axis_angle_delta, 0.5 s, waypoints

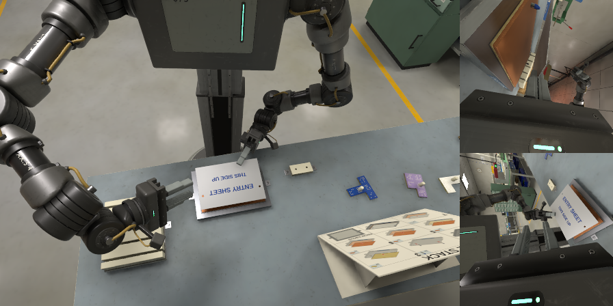R 470 -50 1126, -60 70 -40, 50 -6 -86, 26. L 266 89 899, 87 -47 -13, 17 4 98, 0. Base. Camera 711 63 1717, -51 -1 -86, -3 100 0

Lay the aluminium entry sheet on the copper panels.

right position: 0.1 0.0 0.1; rotation: -0.01 -0.68 0.73 0.7
left position: 0.0 0.0 -1.0; rotation: 0.04 0.99 -0.11 0.1; gripper: 0.0
base: 0.0 0.0 0.0
